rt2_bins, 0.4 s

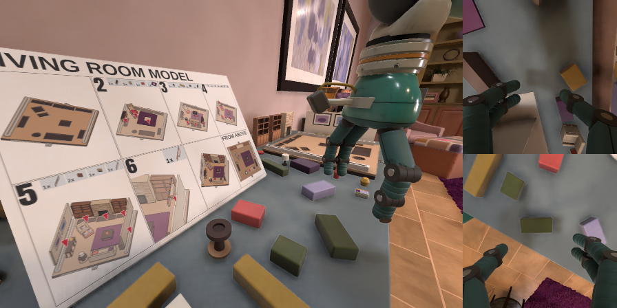R 384 -227 105, 1 0 -100, 97 -24 1, 95, tips 0 -57 146, 12 56 146, -12 55 147. L 477 346 105, 1 -1 -100, 90 44 0, 57, tips 0 38 145, 12 -37 146, -12 -37 146. Base. Camera 197 -14 228, 93 -14 -33, -15 -99 0

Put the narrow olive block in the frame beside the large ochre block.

0 128 131 120 128 128 126 61 128 128 128 128 128 128 128 128 128 138 125 128 128 128 137 138 128 128 128 128 128 128 128 128 128 128 128 128
